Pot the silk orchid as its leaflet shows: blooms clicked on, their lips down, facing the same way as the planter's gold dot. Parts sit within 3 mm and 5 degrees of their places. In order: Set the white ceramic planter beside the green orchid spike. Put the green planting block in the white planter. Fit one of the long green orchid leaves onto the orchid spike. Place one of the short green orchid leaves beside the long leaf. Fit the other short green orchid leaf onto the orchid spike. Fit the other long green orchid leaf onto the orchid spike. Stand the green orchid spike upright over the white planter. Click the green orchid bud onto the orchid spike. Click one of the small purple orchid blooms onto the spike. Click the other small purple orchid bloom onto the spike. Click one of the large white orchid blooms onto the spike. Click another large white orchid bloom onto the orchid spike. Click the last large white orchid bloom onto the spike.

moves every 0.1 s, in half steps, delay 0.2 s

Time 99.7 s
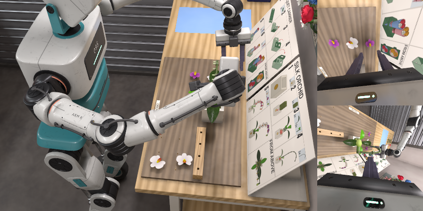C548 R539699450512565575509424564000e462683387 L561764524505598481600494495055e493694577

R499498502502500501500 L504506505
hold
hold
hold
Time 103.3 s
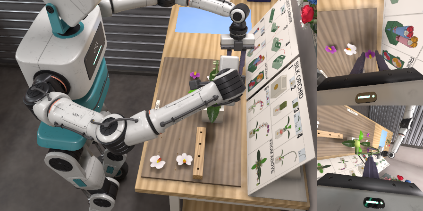C548 R539699451512564576510423563000e462682387 L562772527499597478600499494039e495701572

R494498501 L447422510498510474500
L442414499500514468500
R497500501 L439408487503518461500
R496500499 L440406467508522452500e450458553
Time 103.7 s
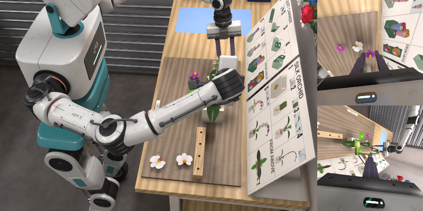C548 R538699451512564576510423563000e461682386 L553757529515596476598482488039e487693591

R496500499 L446410448517524446500e471460524
R498500499 L451416433527528443500e498460492
R498502499 L459422421533530440500e520450460
R497502501 L462428414543534440500
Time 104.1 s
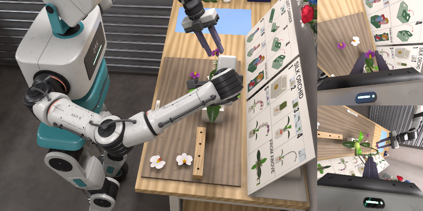C548 R537698451512564576510423563000e461683386 L540737521547586480580449469039e476685603

L461432411552536441500
R498498499 L460434405556536446500
L460440403560536451500
R497500501 L458444401561534457500e507424355
